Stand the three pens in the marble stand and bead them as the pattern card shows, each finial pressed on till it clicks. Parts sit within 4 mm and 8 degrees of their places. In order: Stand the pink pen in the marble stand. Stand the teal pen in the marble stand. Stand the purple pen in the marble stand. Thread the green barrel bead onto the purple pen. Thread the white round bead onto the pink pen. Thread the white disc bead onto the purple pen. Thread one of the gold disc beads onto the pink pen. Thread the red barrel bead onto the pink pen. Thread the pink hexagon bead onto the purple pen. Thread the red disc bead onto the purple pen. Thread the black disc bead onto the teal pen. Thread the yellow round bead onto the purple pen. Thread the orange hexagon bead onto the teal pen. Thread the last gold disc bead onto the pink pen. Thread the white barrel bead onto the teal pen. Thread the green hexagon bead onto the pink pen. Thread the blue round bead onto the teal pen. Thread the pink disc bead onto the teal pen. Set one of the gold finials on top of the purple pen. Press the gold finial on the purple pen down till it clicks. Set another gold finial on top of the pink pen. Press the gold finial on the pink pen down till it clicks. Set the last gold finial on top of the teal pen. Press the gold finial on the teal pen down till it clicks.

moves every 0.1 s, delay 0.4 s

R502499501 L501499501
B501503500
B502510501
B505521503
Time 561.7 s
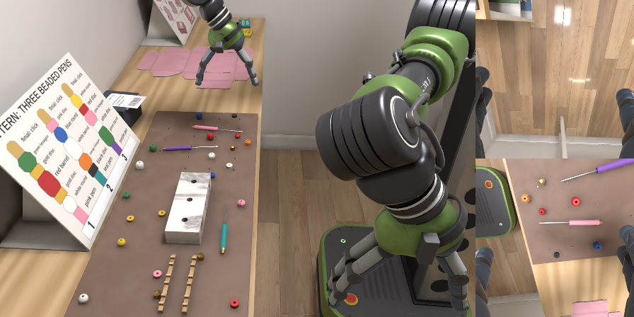C535 R494619515500600500401500511126t500425646i512574647m488574647e555538545 L549609336500600500599500489126t500575645i512426647m488426647e579551410

B507532504
B509541505
L500503496 B510548506
B511553507
B512555507
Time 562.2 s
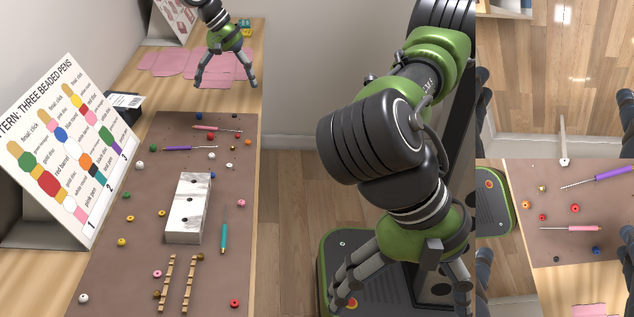C535 R492619508500600500401500510126t500425646i512574647m488574647e552538537 L548608329500600500599500490126t500575645i512426647m488426647e577551402

B512554507
B511551507
B510546506
B509540505
B507531504
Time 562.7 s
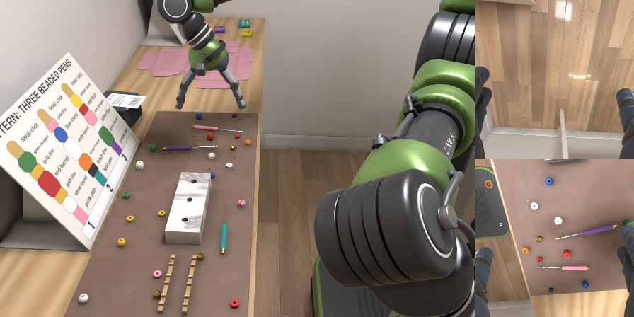C535 R484619480500600500400500508126t500425646i512574647m488574647e545538515 L544609302500600501600500492126t500575645i512426647m488426647e572551381

B504521503
B502510501
hold
hold
hold
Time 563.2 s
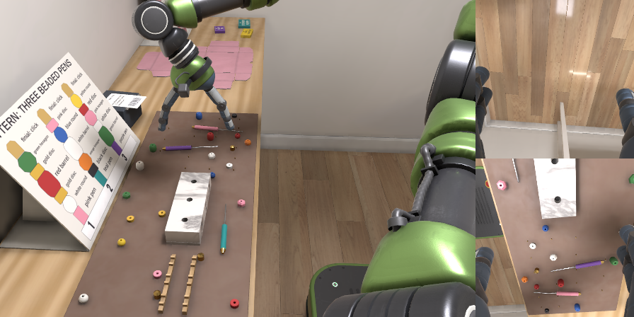C535 R477619456500600501400500506126t500425646i512574647m488574647e537539489 L541610279500600501600500494126t500575645i512426647m488426647e567551356

hold
hold
hold
hold
hold
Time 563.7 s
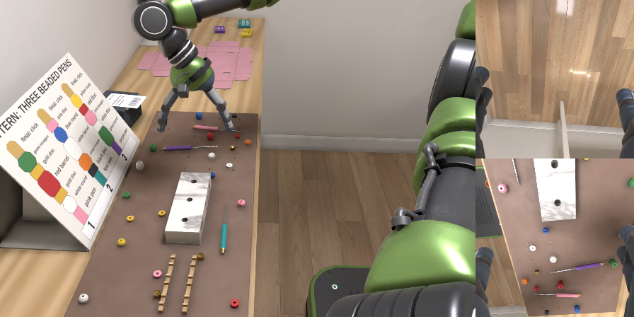C535 R478619457500600500400500506126t500425646i512574647m488574647e537539489 L541608280500600500600500494126t500575645i512426647m488426647e567551356

hold
hold
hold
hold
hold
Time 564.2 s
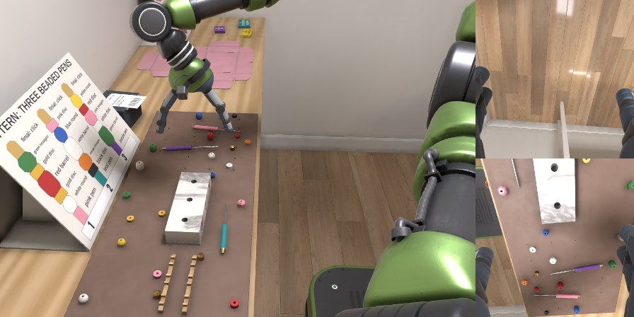C535 R477619456500600500400500506126t500425646i512574647m488574647e537538488 L541609279500600500600500494126t500575645i512426647m488426647e567551355

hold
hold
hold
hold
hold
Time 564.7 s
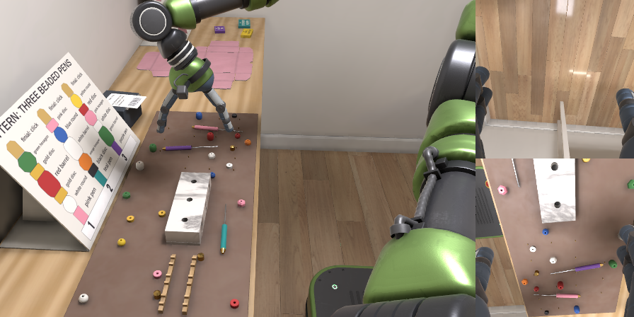C535 R477619456500600500400500506126t500425646i512574647m488574647e537538488 L541609279500600500600500494126t500575645i512426647m488426647e567551355

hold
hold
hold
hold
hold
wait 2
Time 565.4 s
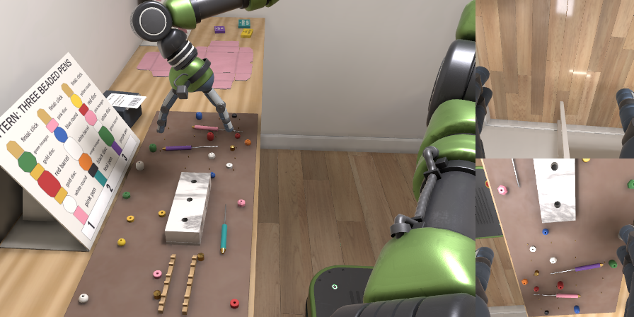C535 R477619456500600500400500506126t500425646i512574647m488574647e537538488 L541609279500600500600500494126t500575645i512426647m488426647e567551355

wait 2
R495500505500505503500t500506500i500494500m500494500 L493500502500505501500t500493500i500507500m500507500
R487501513500512505500t500512500i500488500m500488500 L482500506499510503500t500488500i500512500m500512500
R477502532500525509500t500511500i500489500m500489500 L464499516499520505500t500488500i500512500m500511500
R470502551499537511500t500511499i500490499m500490499 L450497528499529506500t500489500i500511500m500511500
R469501569499548511500t500511499i500490499m500490499 L439495540499536507500t500489500i500511500m500511500
R474499579498553510500t500511500i500489500m500489500 L437493550499540507500t500489500i500511500m500511500
R484495585497556507500t500512500i500488500m500488500 L439491557499542506500t500489500i500511500m500511500
R496491586495557504500t500513497i500487497m500487497 L443490561499543505500t500489498i500511497m500511497
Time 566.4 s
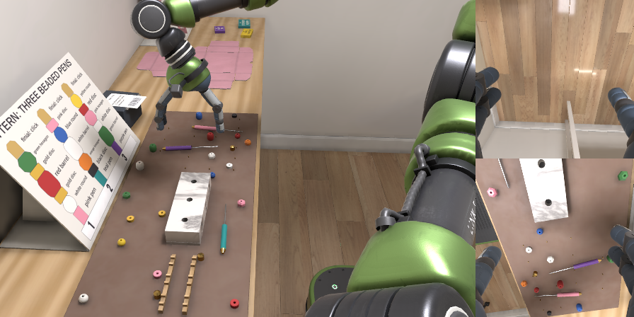C535 R474620459496600501402496517111t500435646i512563647m488563647e537539491 L536609280498600500599502485111t500564646i512437647m488437647e566552357

R509487585493557500500t500512493i500488493m500488493 L448489565499543504500t500489494i500511493m500511494
R521484583492556497500t500513486i500487486m500487486 L453488569499543503500t500488488i500512487m500512487
R532482577490553494500t500512487i500488487m500488487 L459486574498543502500t500488486i500512487m500512487
R539481568489549493500t500511491i500489491m500489491 L465484577498543501500t500489489i500511490m500511490
R538484551490537493500t500510496i500490496m500490496 L472483580497544501500t500489494i500511495m500511495
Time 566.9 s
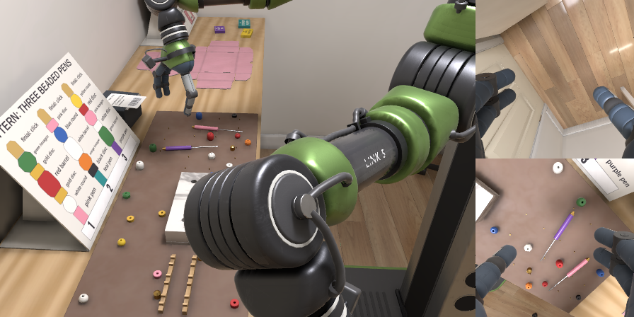C535 R463619490486599505439487578076t500453645i512546646m488546646e546551509 L510607300490599502576509435078t500548646i512453646m488453646e563558371

R531487534492525494500t500509499i500490499m500490499 L479482581497544500500t500490498i500510498m500510498
R520492518495513496500t500503499i500498500m500498500 L487481583496544499500t500492500i500504500m500504500
R510496508498506497500t500508496i500495498m500495498 L493480583495544498500t500495498i500503499m500503499
R504499502t500503500i500498500m500498500 L501479580495543497500t500497500i500503500m500503500
Rt500507497i500494498m500494498 L508480575495541497500t500496498i500503499m500503499
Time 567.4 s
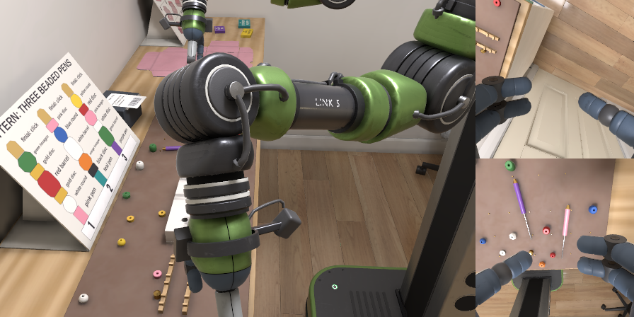C535 R474612520495600499507502600039t500471630i512527631m488527631e563561522 L492601329491599506524508403041t500530630i512472631m488472631e566563386

Rt500501502i500498501m500498501 L512483560496533497500t500491495i500507497m500507497
Rt500503499i500498499m500498499 L512488542497523497500t500499500i500500501m500501500
Rt500508497i500494498m500494498 L509493523499512498500t500495498i500504499m500504499
Rt500501500i500499500m500499500 L505497510t500503504i500500502m500500502
Rt500504498i500496499m500496499 Lt500498500i500502500m500502500
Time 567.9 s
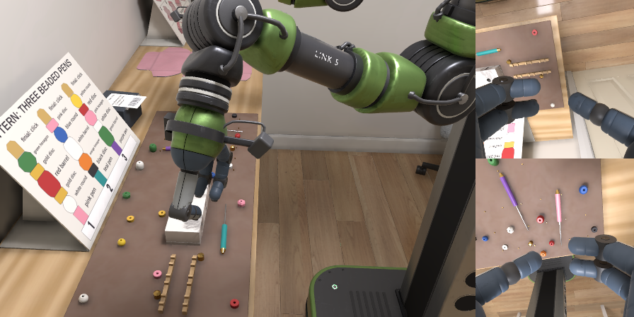C535 R479611524499600495519505598021t500481627i512519629m488519629e566563524 L489593365497600501458500409024t500520628i512480630m488479630e578568400

Rt500495503i500502502m500502502 Lt500503502i500499501m500499501
Lt500502501
L501499500500500500500
hold
hold
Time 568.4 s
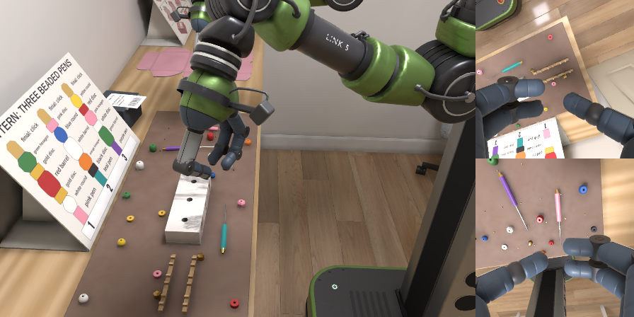C535 R479611524499600495519505598014t500485627i512516629m488516629e566563524 L492590373500600500445500416018t500517628i512483630m488482630e580569402

R502499500
R502499500
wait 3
R501502500e499503500 L501503500e499503500
R501508500e499509500 L501508500e499509500
R501516500e499516500 L502516500e499516500
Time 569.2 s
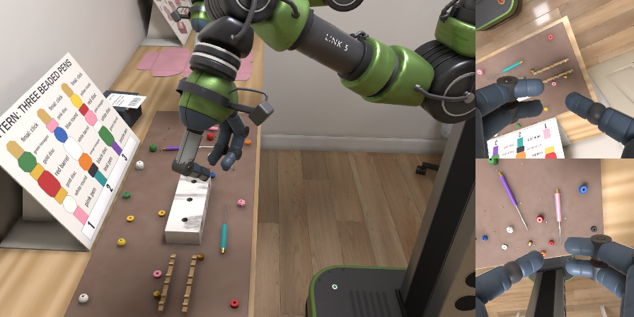C535 R479610524499600495519505598019t500481629i512517630m488517630e567563524 L492590373500600500445500416020t500519629i512482630m488482630e580569402

R501523500e499522500 L501523500e499522500
R501529500e500526500 L501530500e501526500
R501532500e500527500 L501533500e501528500
R501531500e500528500 L502531500e501528500
R501528500e499528500 L502528500e499528500
R501527500e499528500 L501527500e499528500
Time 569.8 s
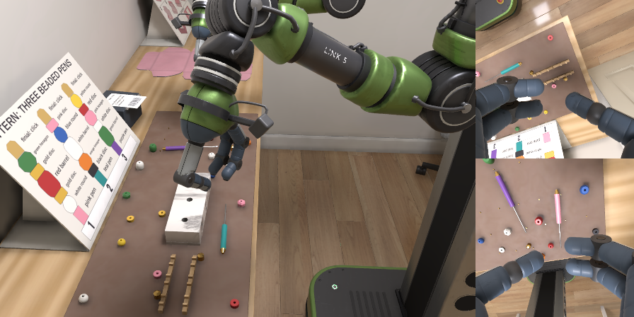C535 R479617524499600495519505598019t500481629i512517630m488517630e567569524 L492597373500600500445500416020t500519629i512482630m488482630e580575402

R501527500e499528500 L501527500e498528500
R501527500e499528500 L501527500e498528500
R501527500e499528500 L501527500e499528500
R501528500e499528500 L501528500e499528500
R501527500e499528500 L501528500e499528500
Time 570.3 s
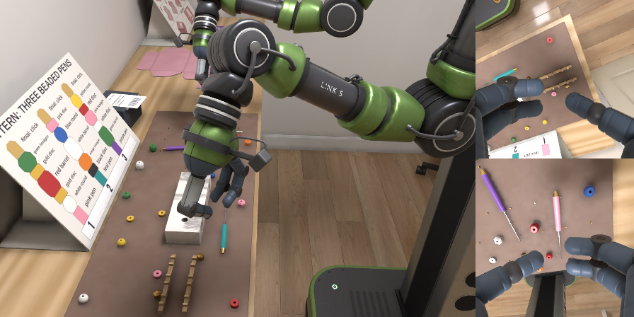C535 R479629524499600495519505598019t500481629i512517630m488517630e567578524 L492609373500600500445500416020t500519629i512482630m488482630e581585402

R501527500e499528500 L501528500e499528500
R501527500e499528500 L501528500e499528500
R501527500e499528500 L501527500e499528500
R501526500e499528500 L501526500e498528500
R501522500e499528500 L501522500e497528499
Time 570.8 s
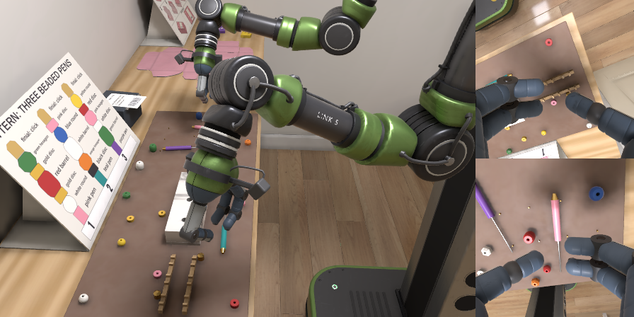C535 R479641524499600495519505598019t500481629i512517630m488517630e567592524 L492622373500600500445500416020t500519629i512482630m488482630e581598402

R501516500e499522500 L501516500e496522499
hold
hold
hold
R501501500
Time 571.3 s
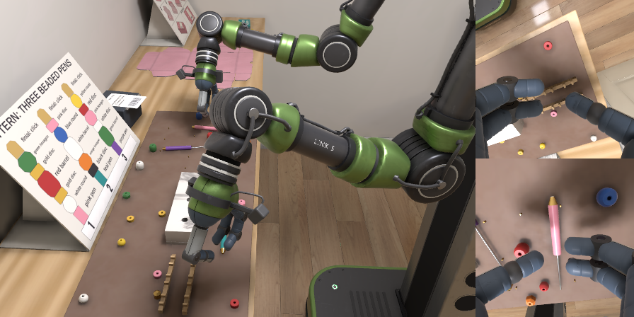C535 R479651524499600495519505598019t500481629i512517630m488517630e567601524 L492631373500600500445500416020t500519629i512482630m488482630e580608402

R500507500
R500515499500500501500
R499523499
R500528499
R500525499
R500520500
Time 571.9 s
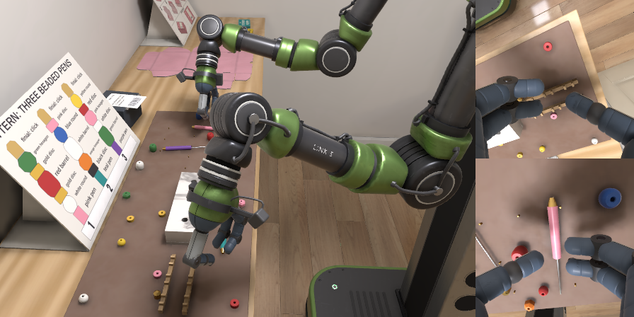C535 R479653524499600495519505598019t500481629i512517630m488517630e567605524 L492633373500600500445500416020t500519629i512482630m488482630e580611402

R501511500
R501505500
hold
Rm500501501
Ri500501501
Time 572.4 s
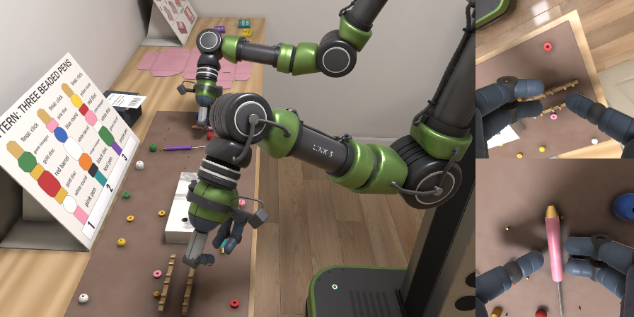C535 R479663524499600495519505598019t500481629i512517630m488517630e567605524 L492633373500600500445500416020t500519629i512482630m488482630e580611402

hold
Rt500504501i500496501m500496501
R501501500
Rt500505500i500495500m500495500
Rt500505500i500495500m500495500
Rt500505500i500495500m500495500
Rt500505500i500495500m500495500
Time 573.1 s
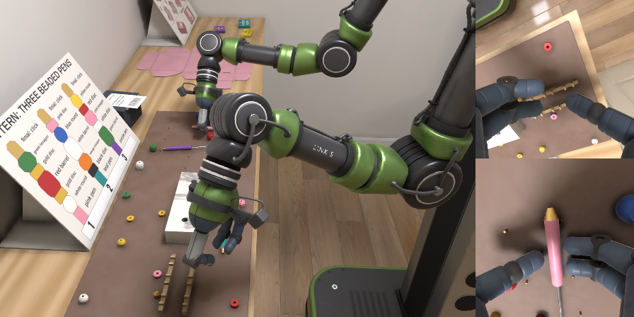C535 R478663524498600495519505598016t500483630i512515631m488516631e567605524 L492633373500600500445500416020t500519629i512482630m488482630e580611402

Rt500501499i500499499m500499499
Rt500503497i500498498m500499498
R502501501t500506496i500497497m500498497
R502495501m500497498
R501486502
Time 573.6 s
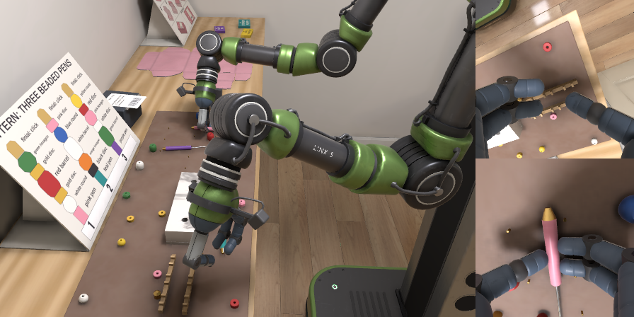C535 R478663524498600495518505598008t500485630i512511631m488511631e567605524 L492633373500600500445500416020t500519629i512482630m488482630e580611402

R495476505499500499500
R487470510499499499500
R474473517498498498500
R464481523
R459495526
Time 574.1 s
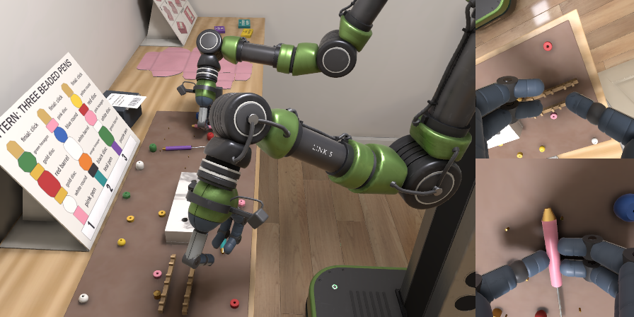C535 R478660525499600495519505598007t500487629i512511630m488511630e566605524 L492633373500600500445500416020t500519629i512482630m488482630e580611402

R461508526501501501500
R472519521502502502500
R483524514
R493523507
R498519502
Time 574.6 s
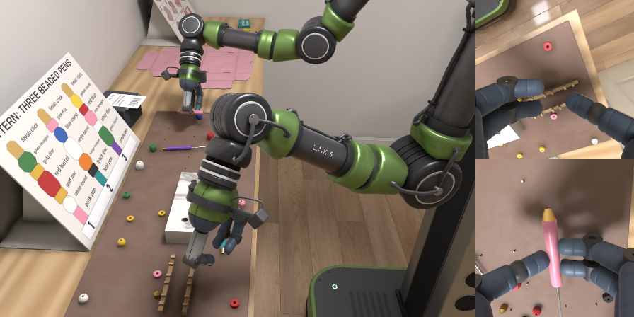C535 R465655533501600493517507598007t500487629i512511630m488511630e550595530 L492633373500600500445500416020t500519629i512482630m488482630e580611402

hold
R501505500
hold
R501500500
hold
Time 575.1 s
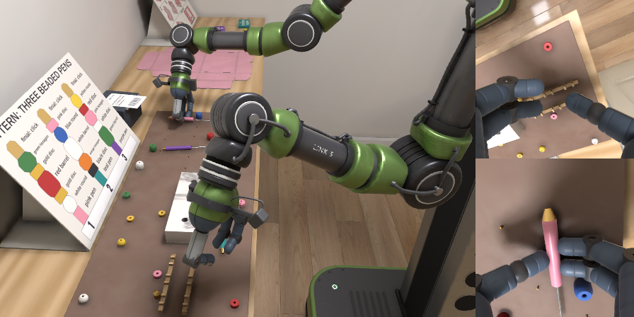C535 R460663536499600494519506598007t500487629i512511630m488511630e545591532 L492633373500600500445500416020t500519629i512482630m488482630e580611402

hold
Rt500502499i500498499m500498499
Rt500499500i500499500m500499500
Rt500498500i500502500m500502500
Rt500497500i500503500m500503500
Rt500496500i500505500m500505500
hold
Rt500497500i500504500m500504500
